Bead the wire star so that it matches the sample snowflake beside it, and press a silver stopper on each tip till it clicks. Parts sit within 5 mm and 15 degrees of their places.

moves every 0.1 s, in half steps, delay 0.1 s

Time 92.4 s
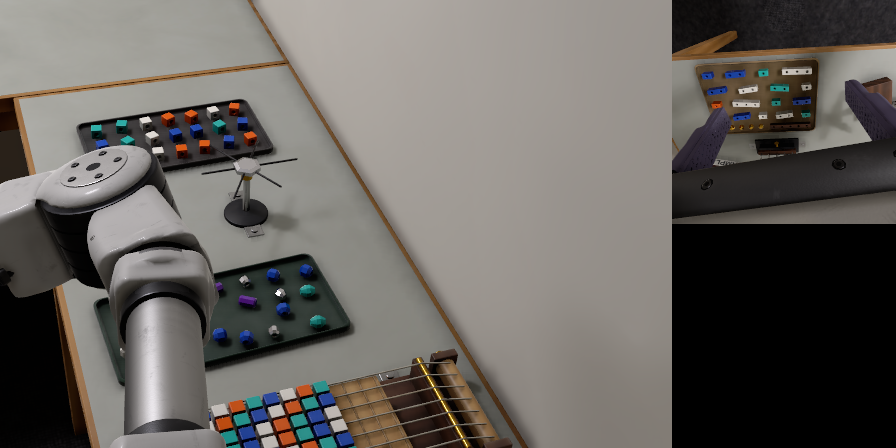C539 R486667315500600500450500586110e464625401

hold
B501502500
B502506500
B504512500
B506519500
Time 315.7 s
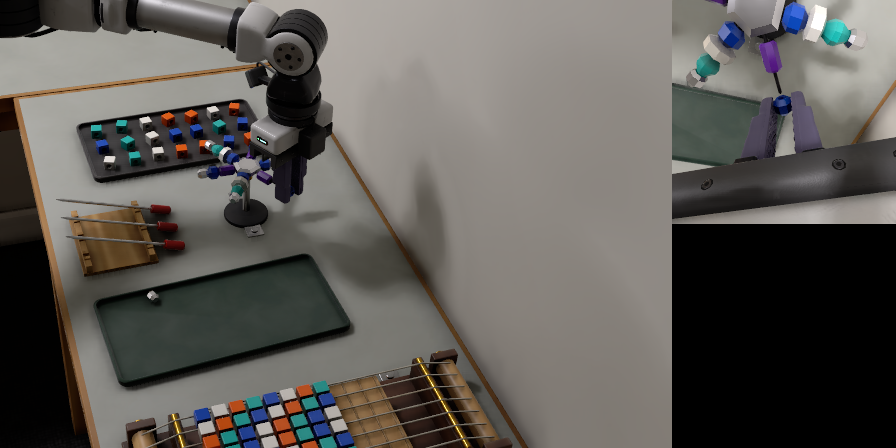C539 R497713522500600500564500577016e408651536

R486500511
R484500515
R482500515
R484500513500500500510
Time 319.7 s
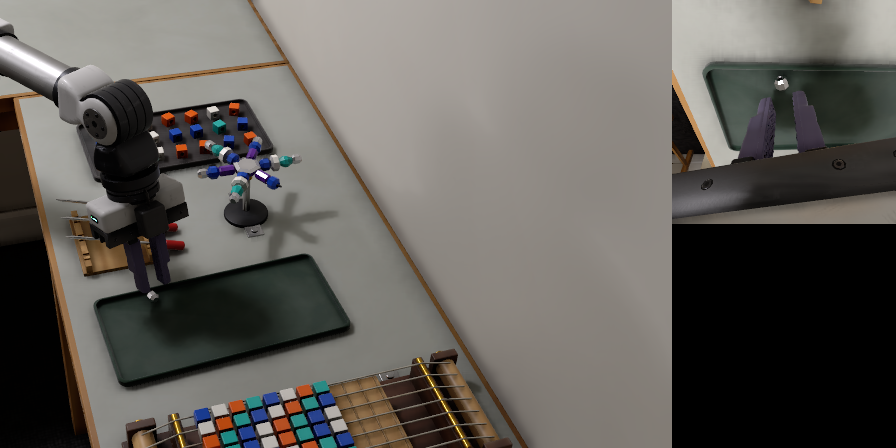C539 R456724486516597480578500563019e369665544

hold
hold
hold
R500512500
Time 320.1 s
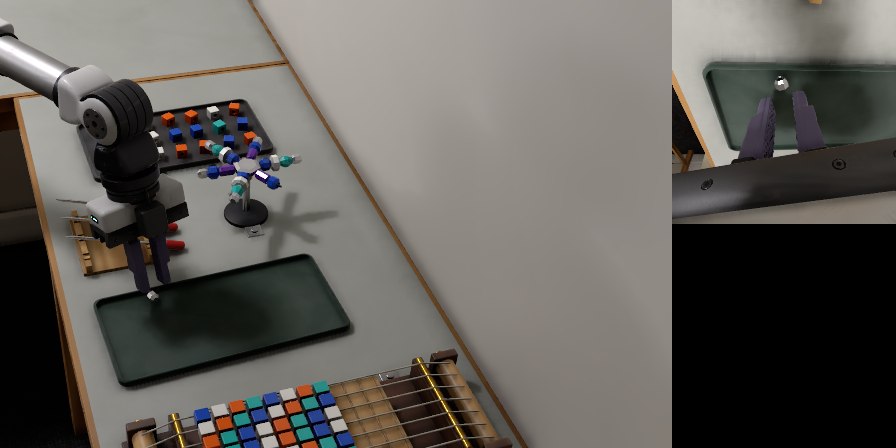C539 R456724486516597480578500563019e369665544

R502526500
R502528500500498500500
R500522498
R500514500
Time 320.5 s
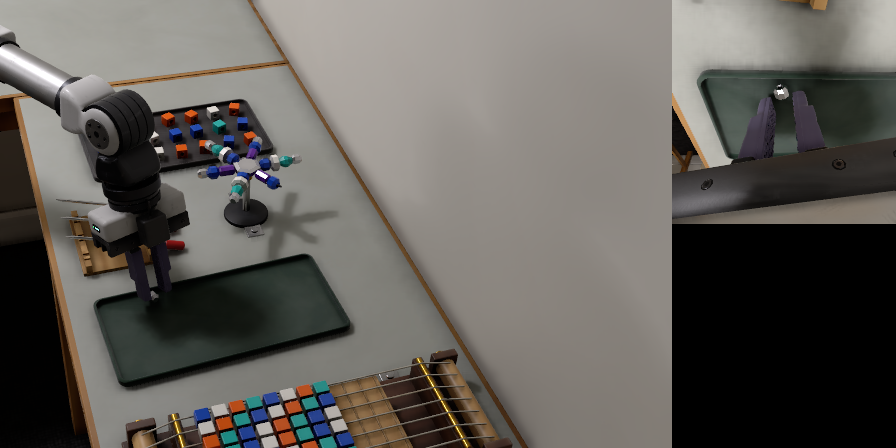C539 R456728486516597480577500563019e369667544

R500510500
hold
hold
R500500500500500500481
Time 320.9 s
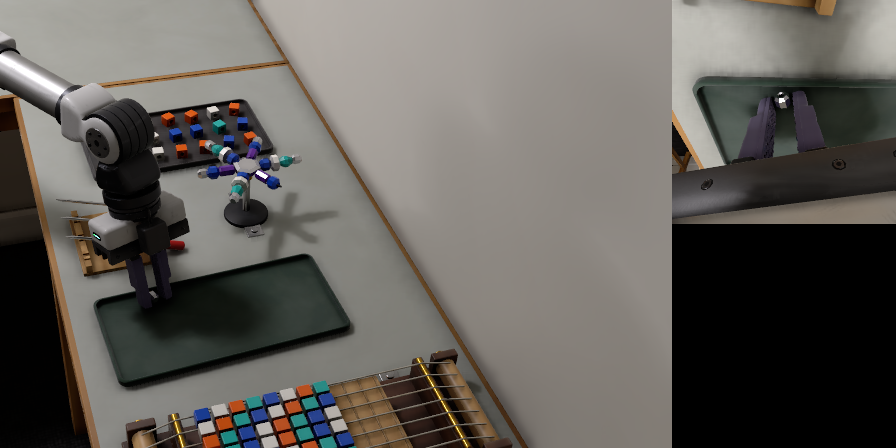C539 R456731486516597480577500563019e369669544

hold
hold
hold
hold
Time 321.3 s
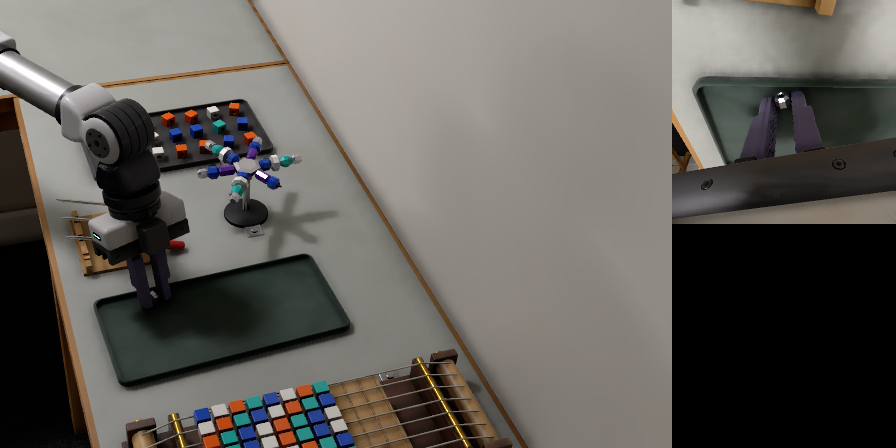C539 R456731486516597480577500563013e369669544

hold
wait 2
R500482500
R502462502e501488504
R514444514e509478505
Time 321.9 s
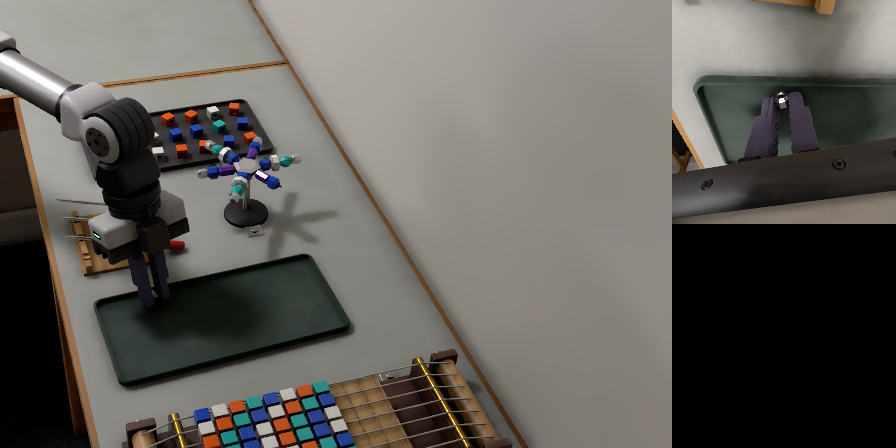C539 R456729486517597480577500564012e369668544

R531434527500498500500e517466505
R550434544500494500500e533466501
R566444558500490500500
R576452566500488500500
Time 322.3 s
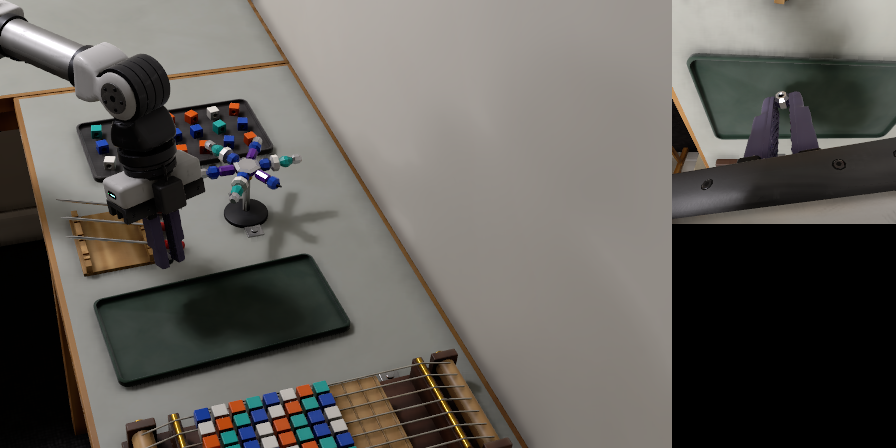C539 R463716492517597480576500565012e373662545

R580456570500488500500
R581466572502488500500
R583478571502488500500
R580490570502490500500
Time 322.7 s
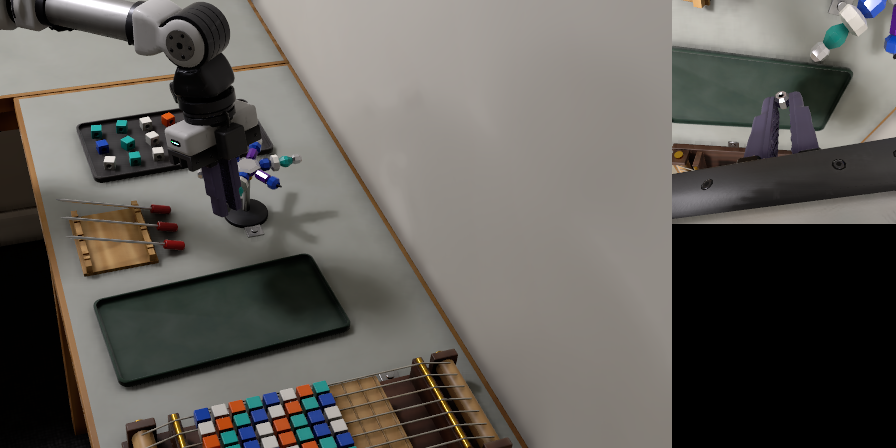C539 R480707506518597482570501571012e384656544

R574500567502492498500
R557516551502494498500
R538528532
R517534515
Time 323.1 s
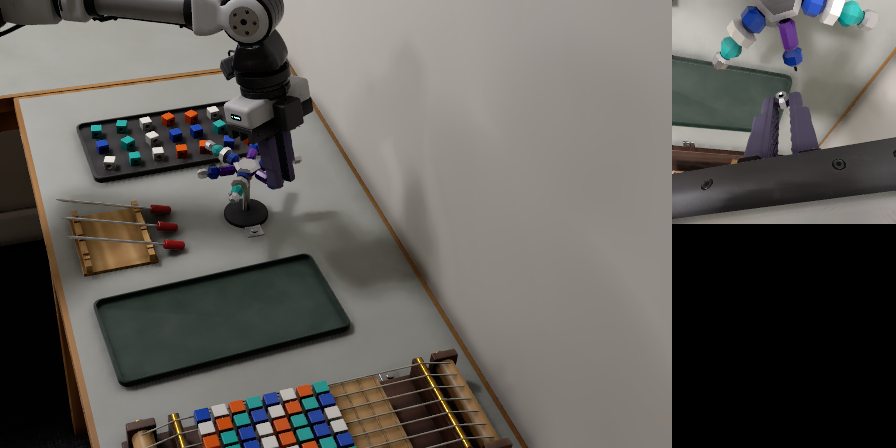C539 R497707520519597483565500576012e397656540

R505530505
R500516502
R500506500
hold
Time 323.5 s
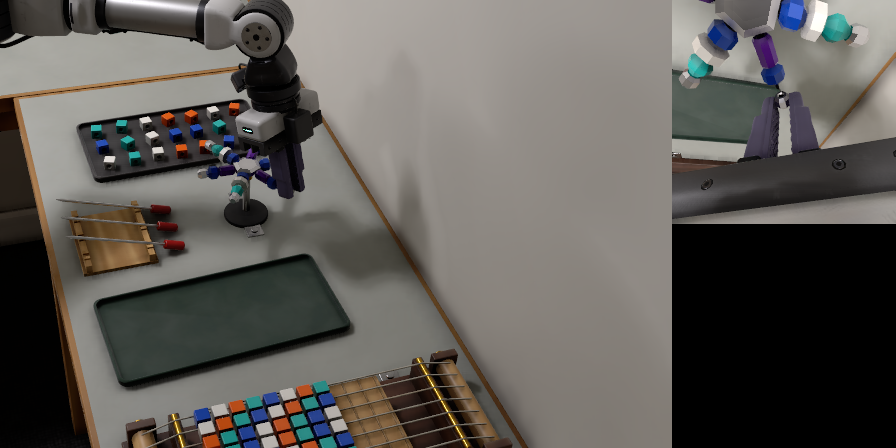C539 R498712522520597484565500576012e397658540

hold
R496500503498498500500
R492500503498496500500
R491500506
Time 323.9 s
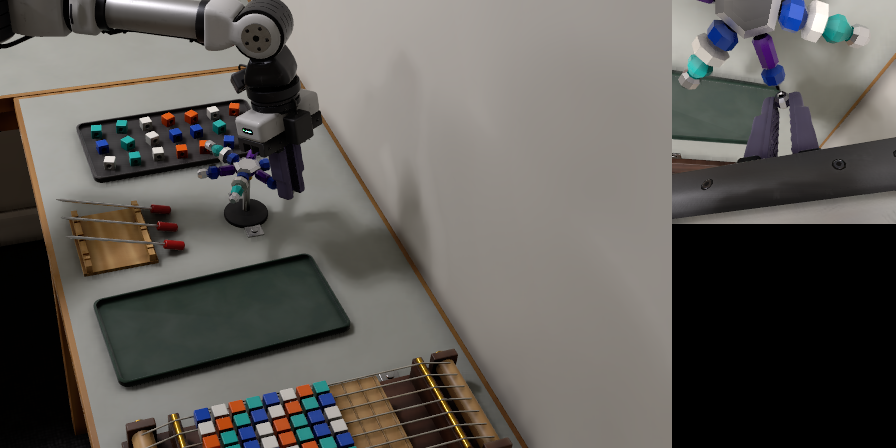C539 R498712522520597483565500576012e397658540

R491500508e490510502
R491500506e490510502
R493502505500500500510e492500503
R496500503500500500506e496496503
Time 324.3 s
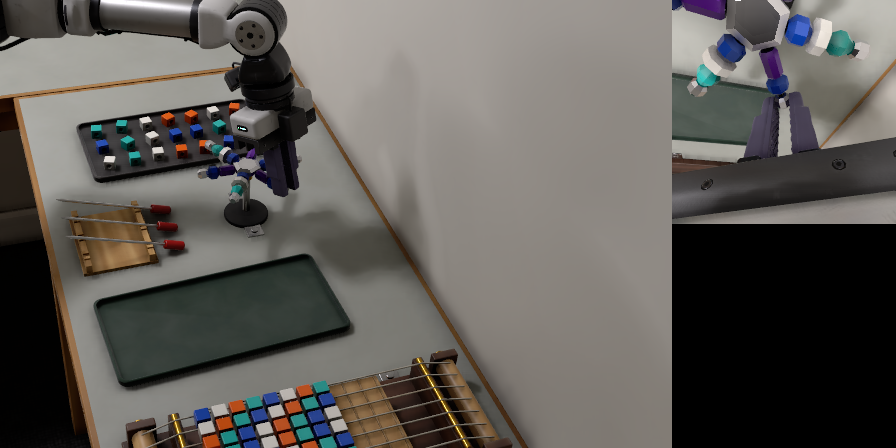C539 R496712523520597483564500577012e395659541

hold
R500500500
hold
hold
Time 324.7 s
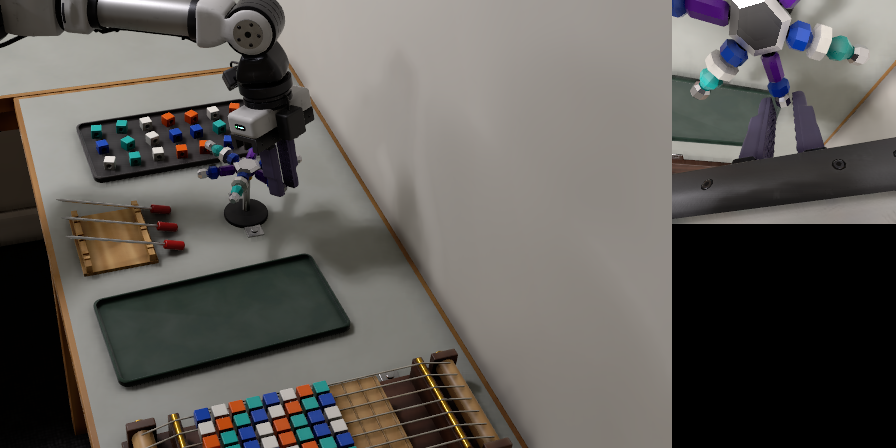C539 R496712523520597483564500577018e394659541

R502500500502500502500
R507502495510500513500
R513502490518500523500
R514502488521500527500
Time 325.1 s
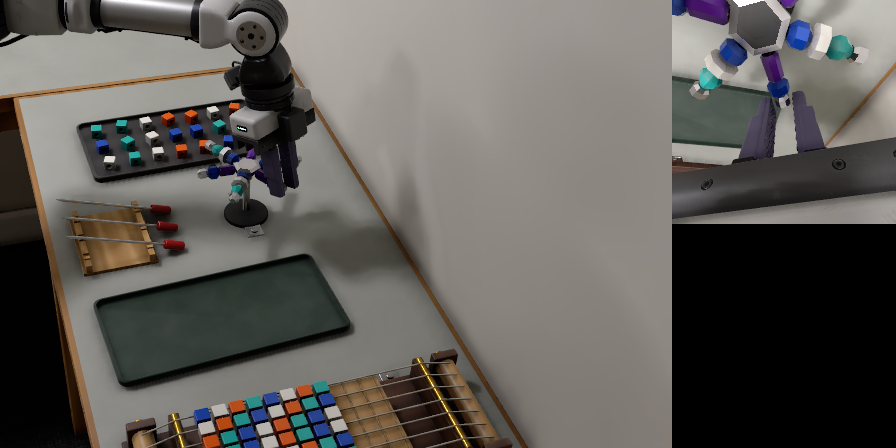C539 R496712523516598486564500577018e397657540

R511502490520500523500
R505500495512500514500
hold
R500500500
